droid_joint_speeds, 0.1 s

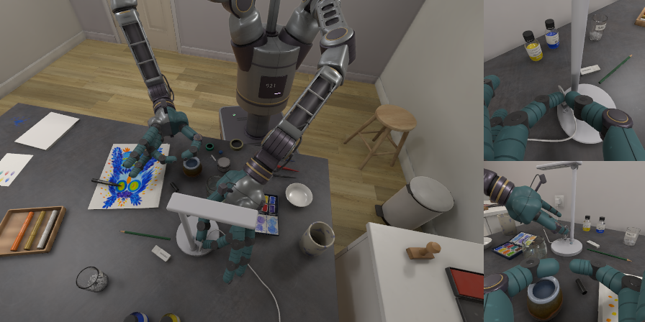R joints 72 49 24 116 108 55 -100, 706 -500 114, 97 22 -14, 22 -98 0, 17, tips 0 -24 208, 37 161 210, 0 21 210, -37 164 207. L joints -9 92 43 42 -51 21 65, 982 -428 75, 46 -65 -61, -84 -54 -6, 0, tips 0 16 233, 37 -132 228, 0 -12 235, -37 -131 229. Torso joints 20. Camera 1228 -407 756, -60 15 -78, 17 98 6

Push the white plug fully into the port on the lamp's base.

[0.00, 0.00, 0.00, 0.00, 0.00, 0.00, 0.00, 0.92, 0.000, 0.000, 0.000, 0.000, 0.000, 0.000, 0.000, 0.000, 0.000, 0.000, 0.000, 0.000, 0.00, 0.00, 0.00, 0.00, 0.00, 0.00, 0.00, 1.00, 0.000, 0.000, 0.000, 0.000, 0.000, 0.000, 0.000, 0.000, 0.000, 0.000, 0.000, 0.000, 0.000]
